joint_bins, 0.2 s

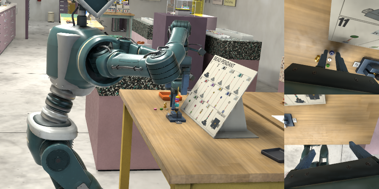R joints 116 78 -89 132 -68 106 -123, 297 -301 1054, 0 -1 -100, 0 -100 1, 110. L joints 84 24 -92 83 -94 85 -133, 508 92 873, -1 0 -100, -22 -98 0, 26. Torso joints 362. Base. Camera -439 -1637 1383, 40 89 -23, 92 -40 6

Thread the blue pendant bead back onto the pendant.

128 128 128 128 128 128 128 255 126 128 127 127 127 126 128 60 128 128 128 128
